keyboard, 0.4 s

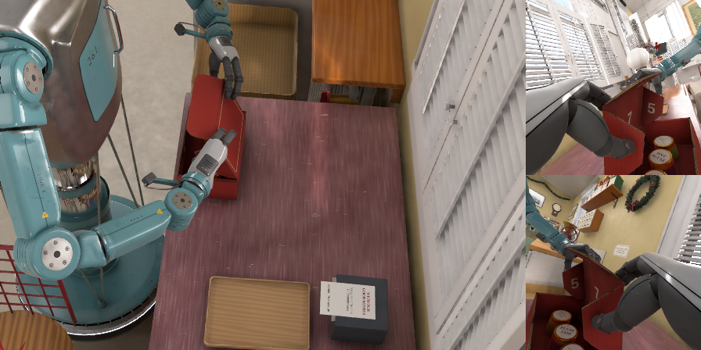R -29 1292 1005, 8 67 74, 57 -64 51, 58, tips 16 10 124, 21 83 125, 4 83 125. L -17 1293 1171, -3 67 -74, -49 64 59, 58, tips 15 -10 124, 21 -84 126, 4 -82 125. Base. Camera 2224, 5 81 59, 100 -6 0

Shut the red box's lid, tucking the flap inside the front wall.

R> a25 f32 s2 i5 q11 l15 x1 index 0 -1 1 L> a24 f32 w6 k7 e11 l14 x4 thumb -1 -3 -1 middle 0 2 0
